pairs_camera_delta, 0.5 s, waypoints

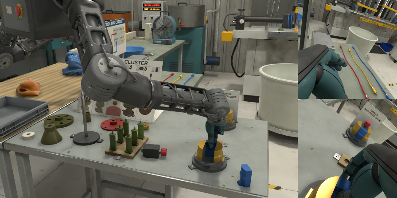R 227 154 1064, 1 92 38, 34 -36 87, 19, tips 15 28 125, 24 62 126, 6 62 126, -10 43 56. L -287 -278 1636, 73 67 -10, -41 33 -85, 96, tips 15 12 123, 21 -106 124, 4 -106 125, -13 -107 122. Camera 580, -1 -94 -34

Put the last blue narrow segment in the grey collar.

R: position x=+7 y=-27 z=-26 rotation rx=+0.0 ry=+2.2 rz=+1.2 grip=+35 thumb thumb_x=+0 thumb_y=-16 thumb_z=+0 index index_x=+0 index_y=+18 index_z=+0 middle middle_x=+0 middle_y=+19 middle_z=+0 ring ring_x=+0 ring_y=-3 ring_z=+9 | L: position x=+0 y=+0 z=+0 rotation rx=+0.0 ry=-0.1 rz=+0.0
